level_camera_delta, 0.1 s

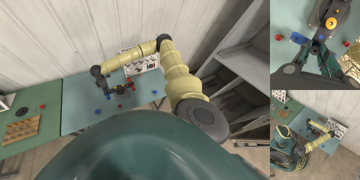R -259 673 444, 0 100 0, 57 0 -82, 28. Base. Head -33 57. Camera 802, 0 84 55, 100 0 0

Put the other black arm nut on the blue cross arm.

R500496500500500500515 B500500500 E500500
